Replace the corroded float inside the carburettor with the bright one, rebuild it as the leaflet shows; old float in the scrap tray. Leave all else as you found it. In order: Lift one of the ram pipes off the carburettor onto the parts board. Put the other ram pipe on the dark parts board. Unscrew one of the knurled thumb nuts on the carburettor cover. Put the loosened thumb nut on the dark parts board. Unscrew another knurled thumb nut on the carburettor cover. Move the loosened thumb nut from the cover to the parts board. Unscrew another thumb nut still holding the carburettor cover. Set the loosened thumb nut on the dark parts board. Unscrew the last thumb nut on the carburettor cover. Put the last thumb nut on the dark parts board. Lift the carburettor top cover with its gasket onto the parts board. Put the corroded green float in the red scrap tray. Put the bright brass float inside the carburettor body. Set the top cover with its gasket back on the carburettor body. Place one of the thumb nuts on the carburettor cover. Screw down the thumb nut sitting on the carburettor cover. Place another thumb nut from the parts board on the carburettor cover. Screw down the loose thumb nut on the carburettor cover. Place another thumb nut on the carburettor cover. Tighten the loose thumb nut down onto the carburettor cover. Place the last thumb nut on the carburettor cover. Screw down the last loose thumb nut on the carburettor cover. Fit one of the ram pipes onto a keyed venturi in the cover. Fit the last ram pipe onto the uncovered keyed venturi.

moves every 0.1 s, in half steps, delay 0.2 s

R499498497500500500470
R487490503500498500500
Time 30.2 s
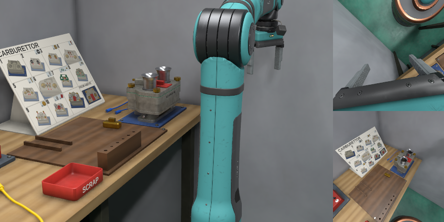C518 R578591639500600500417500444110

R469480514500496500500
R435474533500494500500
R404476551502492501500
R376484566502490501500
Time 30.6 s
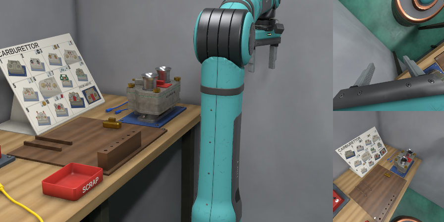C518 R575590640500600500418500443080

R364492572500488500500
R360494576500486500500
R358496575500486500500
R358496575501486503500
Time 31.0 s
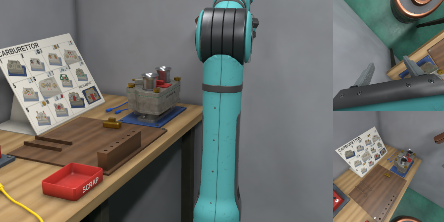C518 R556587651501600500421500438080

R358498575501488503500
R358498575501488503500
R358498575502488501500
R360498576502486501500
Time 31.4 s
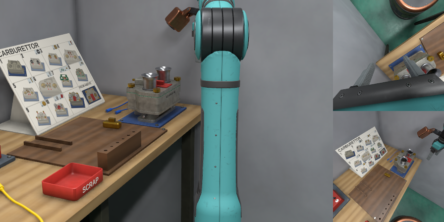C518 R532587665500600500426500432080

R363498575502486501500
R376498566501488503500
R398498553499492502500
R432498534499494502500
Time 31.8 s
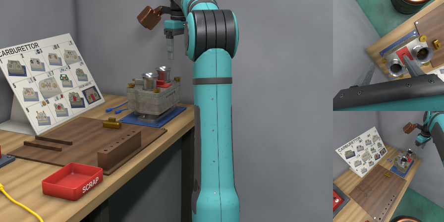C518 R508587678501600500432501427080

R465498516
hold
R496496498502500501500
hold
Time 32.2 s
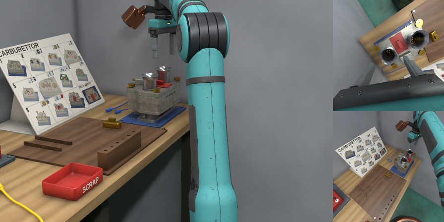C518 R497587684500600499434500425080

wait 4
R500496496
hold
hold
hold
R499500497
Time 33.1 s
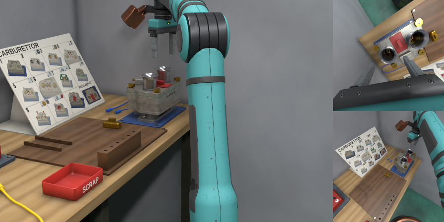C518 R497587683500600500434500425080

R498522499
R497546501
R497566501
R498570499
R499566497
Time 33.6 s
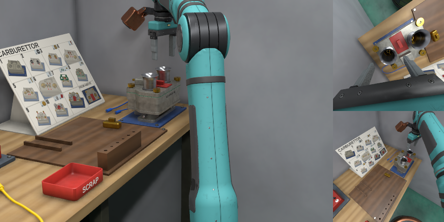C518 R497590684500600500434500425080

R499556497
R501538498
hold
hold
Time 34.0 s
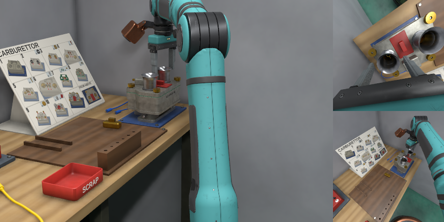C518 R497602684500600500434500425080

hold
R499496497500500500460
R499496497500500500460
R499496497500500500460
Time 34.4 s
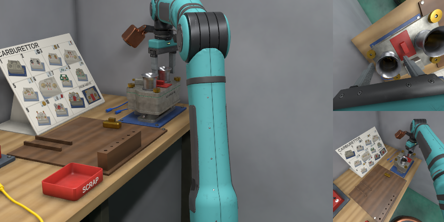C518 R497605684500600500434500425080

R499496497500500500490
R499496497500500500490
R499496497500500500490
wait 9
R499476497
R497454496
R495434496500502500500
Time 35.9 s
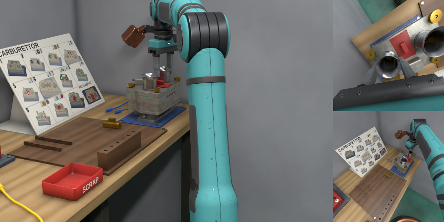C518 R497605684500600500435500424056

R489434490500504500500
R460444473500508500500
R423456453500514500500
R385472430500520500500
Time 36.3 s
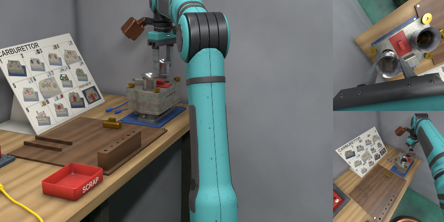C518 R496597684500600500434500425056

R364484419500524500500
R354492412500526500500
R352496411500526500500
R352498411500526500500
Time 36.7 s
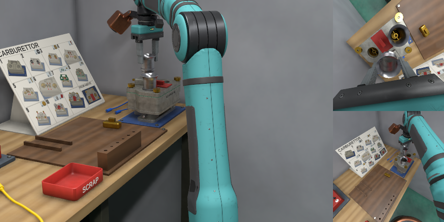C518 R480591674500600500427500432056

R355502411501524503500
R359524415501524503500
R369554422499526502500
R391594435499526502500
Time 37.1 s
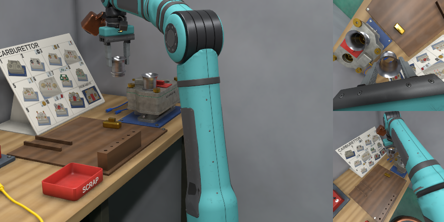C518 R455591660501600500417501444056

R419624451499526502500
R451638469499524502500
R473634482500522500500
R488610492500516500500
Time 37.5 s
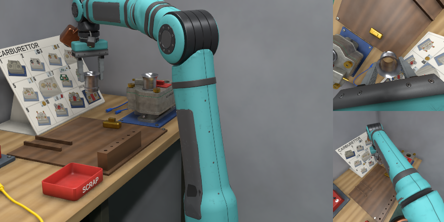C518 R436604648500600500410500457056

R497584496502510501500
R501552498
R501528498
R501508498
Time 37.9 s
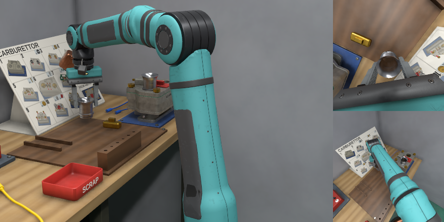C518 R432625646500600500406500467056

R501500498500500500524
hold
hold
hold
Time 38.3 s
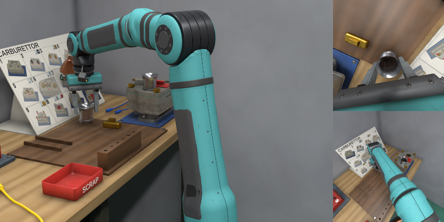C518 R432628646500600500405500468065

R501498498
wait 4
R503500499
hold
hold
R503498499
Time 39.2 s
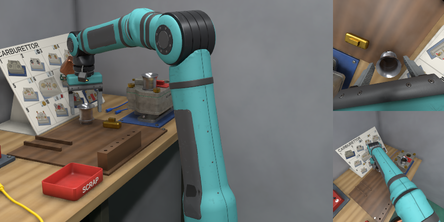C518 R432629646500600500405500468080

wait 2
R501474498
R501448498
R503416499
R509396500
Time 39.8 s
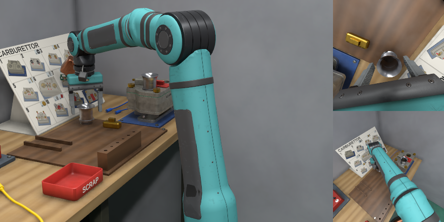C518 R432627646500600500405500468080

R529376505
R553368510
R590382517
R620410523
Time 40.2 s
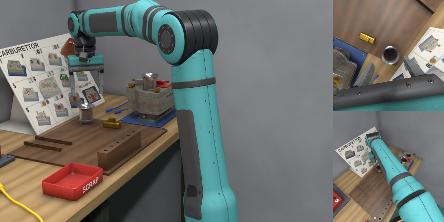C518 R435610647500600500405500468080

R643446530
R653474533
R659490534
R656498532
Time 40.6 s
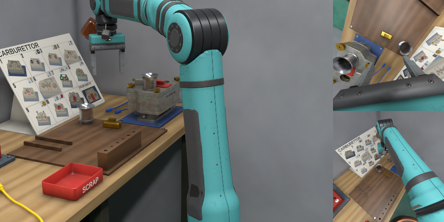C518 R454595651500600500405500468080

R638500528
R611504523
R569520514
R535538506
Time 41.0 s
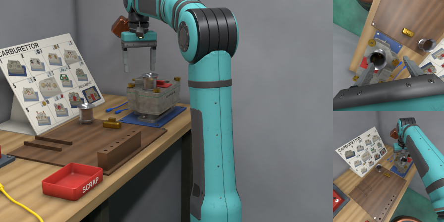C518 R479595657499600500405499468080

R509550500
R501550498
R499534497
hold
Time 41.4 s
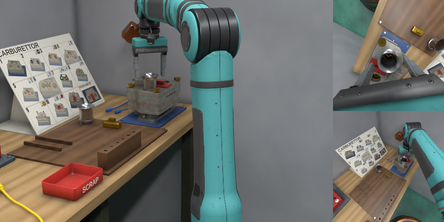C518 R486601658500600500405500468080

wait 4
R499498497
hold
hold
R499498497500500500460
R499498497500500500460
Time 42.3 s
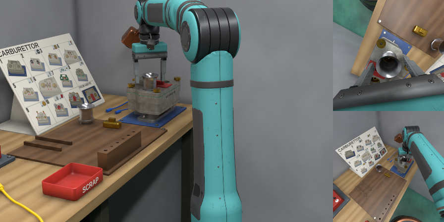C518 R485605658500600500405500468080

R499498497500500500460
R499498497500500500490
R499498497500500500490
R499498497500500500490
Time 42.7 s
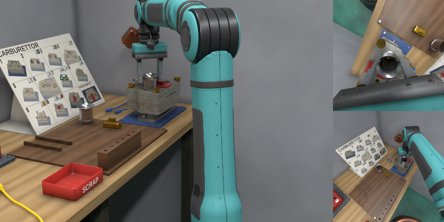C518 R485605658500600500405500467057

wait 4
R499478497
R499460497
R499442497
R500444491500504500500
R496460462500522500500
R491476429500546500500
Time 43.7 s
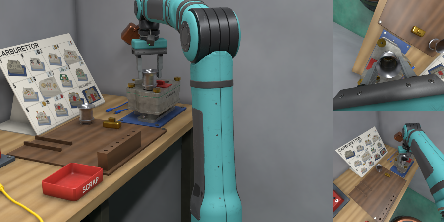C518 R485600658500600500405500467056

R486490388500570500500
R482500364500586500500
R481522357500596500500
R482548364500598500500
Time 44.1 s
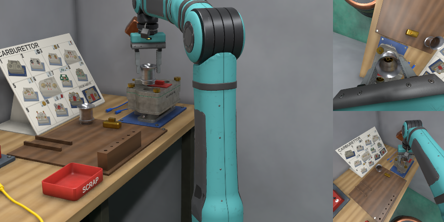C518 R484595649500600500401500489056

R485586390500600500500
R489612419500598500500
R493624450500592500500
R497616470500578500500
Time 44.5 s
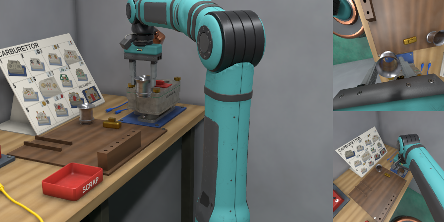C518 R481602626500600500410500544056

R501594485500558500500
R501572494500536500500
R501544498500518500500
R501524498
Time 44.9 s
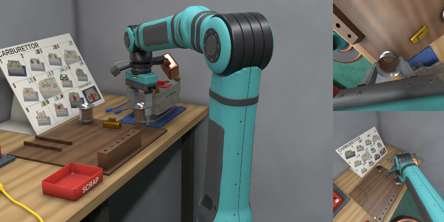C518 R480622620500600500441500581056

R501508498500502500500
R501500498500500500524
hold
hold
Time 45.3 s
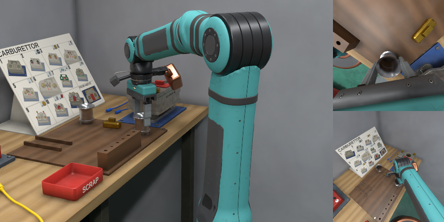C518 R480629620500600500448500585056

hold
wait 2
R501476498
R501450498500504500500
R501420498500522500500
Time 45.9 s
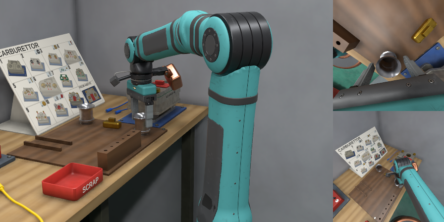C518 R480629620500600500448500585080

R503402504500546500500
R506382514500576500500
R515370534500600500460
R528382565500614500460
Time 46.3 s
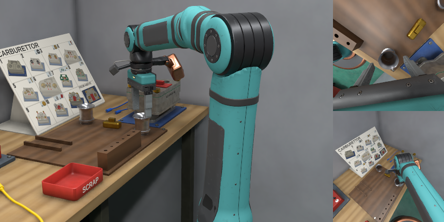C518 R480618620500600500457500590080

R542412596500620500468
R549464618500618500500
R551506619498610499500
R540540591500588500500
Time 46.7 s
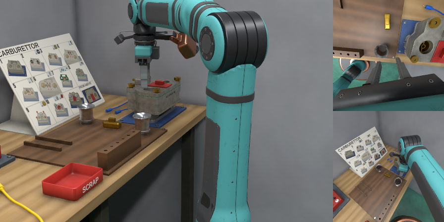C518 R484598629500600501517499598038

R525556553500564500500
R511556519502536501500
R503552504
R500534500
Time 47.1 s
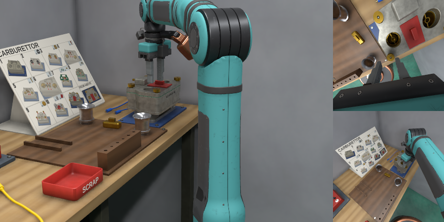C518 R491602646500600500567500574038

hold
hold
hold
R499498497500500500462
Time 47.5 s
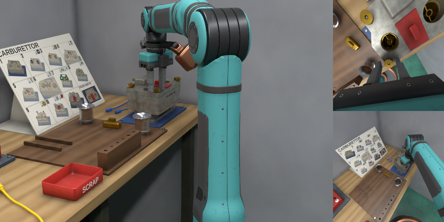C518 R491609647500600500572500569038

hold
hold
hold
hold
